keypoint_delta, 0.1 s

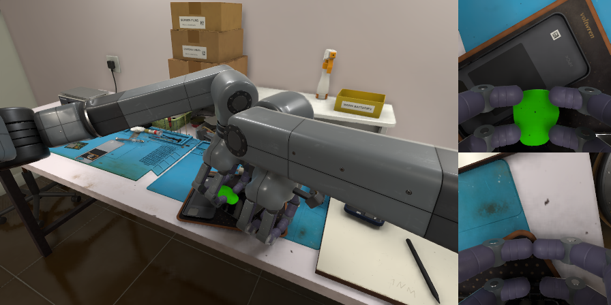R 91 416 386, 2 100 6, -66 5 -75, 0, tips 23 -10 155, 22 7 155, -22 14 156, -22 -15 157. L -12 407 496, -9 99 8, 66 0 75, 24, tips 22 22 155, 22 -21 155, -22 -23 156, -22 24 156. Camera 422, 0 50 87, 100 -1 0

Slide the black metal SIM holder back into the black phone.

R497500503t500501500i500499499m500496498r500504498 L500500500490501489510501511t500499498i500503499m500506497r500493498
